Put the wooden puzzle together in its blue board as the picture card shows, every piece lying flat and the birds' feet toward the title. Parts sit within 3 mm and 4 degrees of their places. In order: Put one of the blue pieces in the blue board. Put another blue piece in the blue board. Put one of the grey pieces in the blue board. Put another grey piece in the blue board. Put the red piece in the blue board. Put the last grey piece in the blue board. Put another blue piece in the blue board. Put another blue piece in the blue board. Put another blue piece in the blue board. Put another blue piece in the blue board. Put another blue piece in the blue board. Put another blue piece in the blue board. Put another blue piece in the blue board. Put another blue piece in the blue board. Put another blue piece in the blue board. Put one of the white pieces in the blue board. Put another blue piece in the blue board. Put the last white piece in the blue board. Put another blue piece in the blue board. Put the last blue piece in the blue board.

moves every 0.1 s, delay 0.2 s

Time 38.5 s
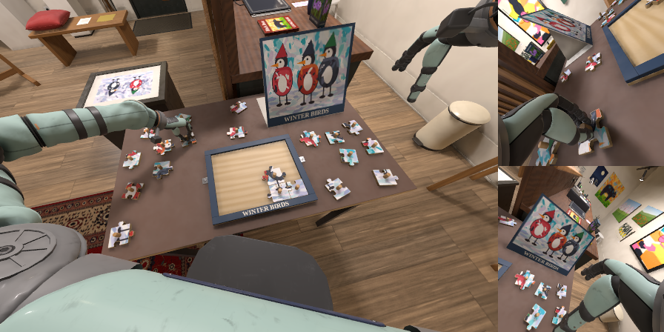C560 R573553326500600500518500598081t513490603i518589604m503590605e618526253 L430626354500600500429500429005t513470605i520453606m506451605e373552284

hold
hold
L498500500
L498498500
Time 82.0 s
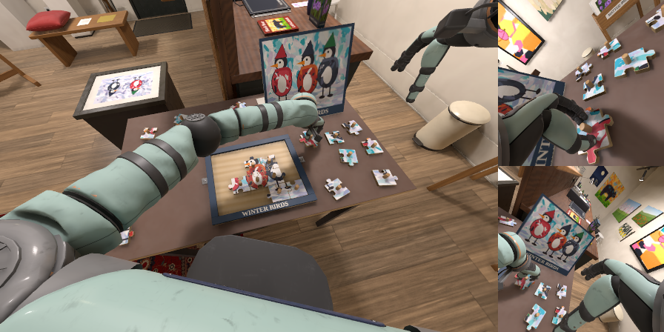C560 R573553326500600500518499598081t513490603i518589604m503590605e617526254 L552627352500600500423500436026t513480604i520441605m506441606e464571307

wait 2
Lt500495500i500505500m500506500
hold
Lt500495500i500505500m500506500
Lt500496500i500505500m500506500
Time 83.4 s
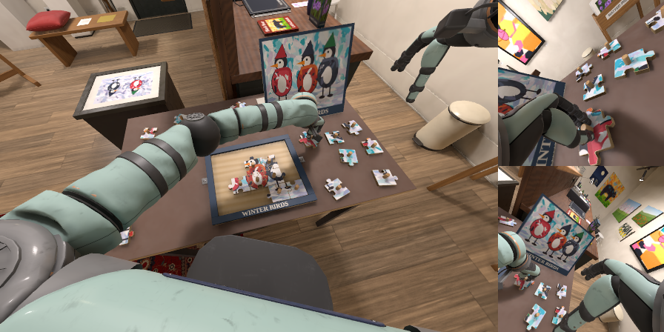C560 R573553326500600500518499598081t513490603i518589604m503590605e617526254 L552626352500600500423500436007t513473605i520454606m506453606e463571308

Lt501492498m500504498
Li499503499
Lt500493498
hold
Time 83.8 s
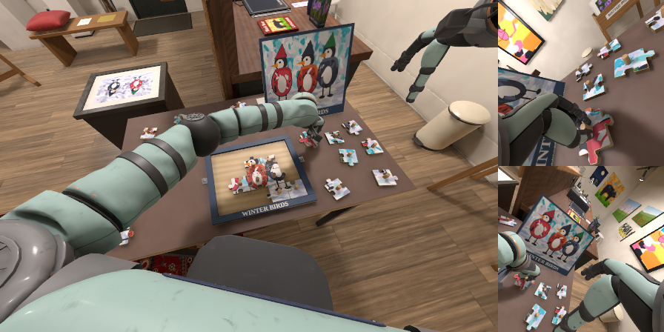C560 R573553326500600500518500598081t513490603i518589604m503590605e617526254 L552626352500600500423500436005t513471604i520453605m505454605e463571308

hold
L497499498
L497497498
L498492498
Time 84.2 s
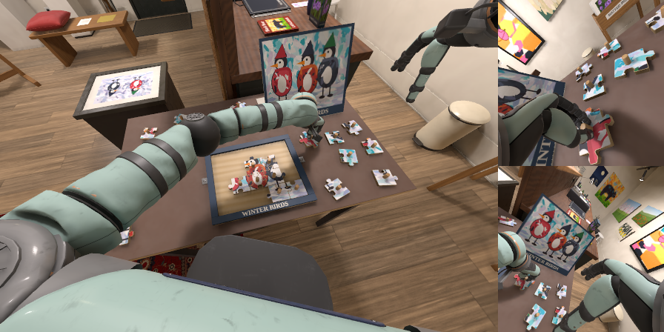C560 R573553326500600500518499598081t513490603i518589604m503590605e617526254 L552626352500600500423500436005t513471605i520453606m506454605e463571308

L497486497
L490479494
L482475491e490487508
L470479486500501500500e478489511
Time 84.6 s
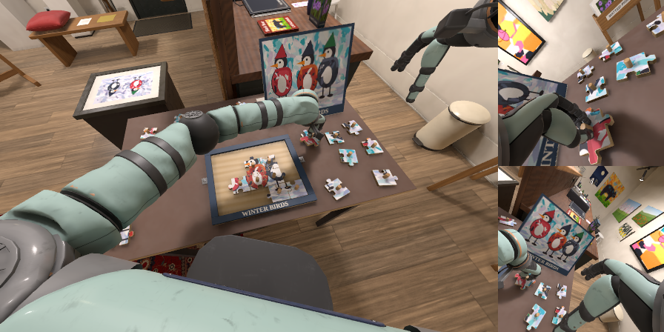C560 R573554326500600500518500598081t513490603i518589604m503590605e617526254 L552623352500600500423500436005t513471605i520453606m506454605e462569309

L459487481500503500500t500492498i499504499m499505498
L453494477500503500500t500491497i499505498
L449499475499503500500t500490497
L448501475499503500500m500505497
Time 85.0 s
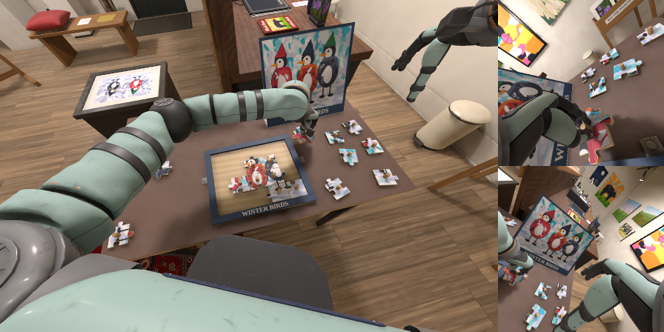C560 R573553326500600500518500598081t513490603i518589604m503590605e617526254 L540614346500600501422501437005t513471605i520453606m505454605e445566314

L448501475499503500500
L448501475499503501500
L448502475499503501500
L448502475498503500500
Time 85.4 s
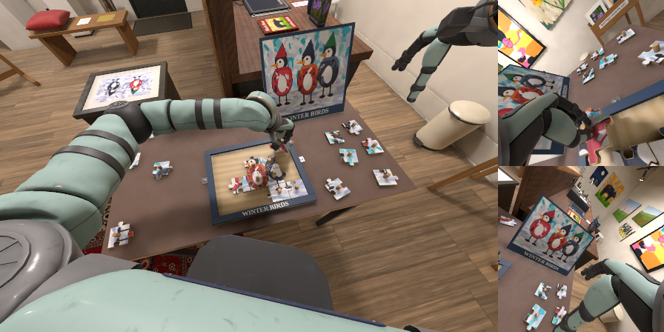C560 R573553326500600500518500598081t513490603i518589604m503590605e617526253 L519613335501600501419502441004t513471604i520454605m505454605e421567313

L448502476498503500500
L452502478499503501500
L458502480
L469505486499502500500
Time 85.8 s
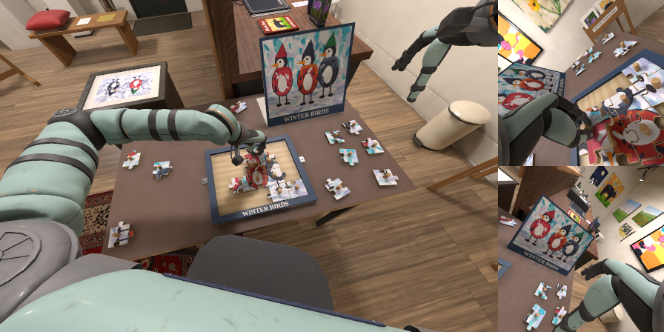C560 R573553326500600500518500598081t513490603i518589604m503590605e617526253 L497613324501600501417501445004t513471604i520454605m505454605e399565305

L479509492
L489515496t500492497m500505498
L496519499t500493498i499503499m500504499
L498513500
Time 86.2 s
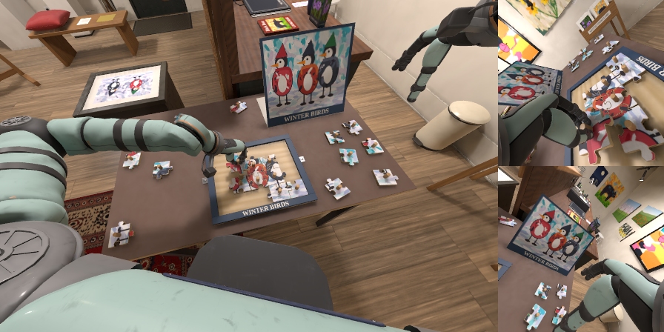C560 R573553326500600501518499598081t513490603i518589604m503590605e618526254 L483615318500600500415501447004t513471604i520454605m505454605e387562297

L498505499
hold
hold
hold
